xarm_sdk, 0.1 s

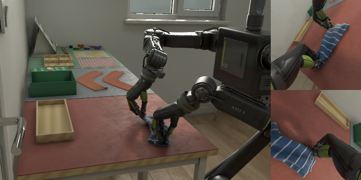R 505 22 28, -25 2 -97, 96 -12 -25, 0, tips 15 42 125, 21 49 125, 5 49 126, -12 47 122, -28 49 109. L 492 216 29, 4 -6 -100, -71 70 -7, 0, tips 16 -38 125, 22 -51 126, 4 -48 126, -12 -47 122, -28 -49 109. Base. Camera 874 1030 476, -31 -90 -31, -95 31 4
right.set_servo_cartesian([504.8, 21.8, 28.0, -165.7, 0.3, 83.1])
right.set_gripper_position(0)
right.move_thumb(15.3, 41.7, 125.3)
right.move_index(21.2, 49.4, 125.3)
right.move_middle(4.6, 48.7, 126.5)
right.move_ring(-12.4, 47.1, 121.9)
right.move_little(-28.0, 48.7, 109.1)
left.set_servo_cartesian([491.6, 215.8, 29.0, -175.7, -0.7, -134.4])
left.set_gripper_position(0)
left.move_thumb(15.8, -38.4, 125.4)
left.move_index(22.1, -51.4, 125.9)
left.move_middle(4.4, -47.7, 126.0)
left.move_ring(-12.3, -47.1, 122.0)
left.move_little(-28.0, -48.6, 109.5)
base.move(0.0, 0.0, 0.0)

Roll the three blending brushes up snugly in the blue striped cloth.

right.set_servo_cartesian([514.7, 20.1, 27.0, -165.4, 0.7, 83.1])
right.move_thumb(16.7, 58.6, 119.4)
right.move_index(20.1, 40.6, 121.7)
right.move_middle(4.9, 42.5, 123.3)
right.move_little(-27.9, 49.5, 109.1)
left.set_servo_cartesian([491.8, 215.5, 28.9, -175.8, -0.7, -134.4])
left.move_thumb(16.3, -56.1, 118.9)
left.move_index(20.5, -41.7, 122.0)
left.move_middle(4.7, -42.5, 123.2)
left.move_ring(-12.3, -47.0, 122.0)
base.move(-0.1, 0.2, 0.0)
